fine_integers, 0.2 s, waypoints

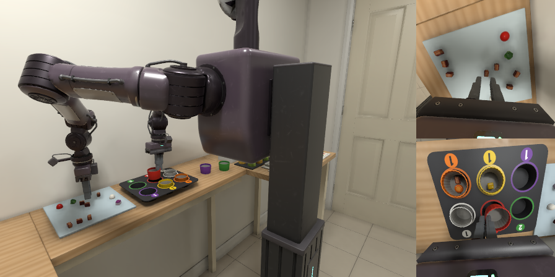R 517 2 81, 0 7 -100, 3 100 7, 3. L 540 305 58, 0 -1 -100, 92 -39 0, 20. Base. Camera -316 565 442, 66 -71 -23, -74 -68 -2
51689,182,8142,518,31391,1062,309,53954,30492,5805,26209,17263,-71,1970,0,0,0

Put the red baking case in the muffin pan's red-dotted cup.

51697,-105,8064,501,31337,1088,3,53960,30188,5891,26209,17267,-69,1970,1,-2,-6
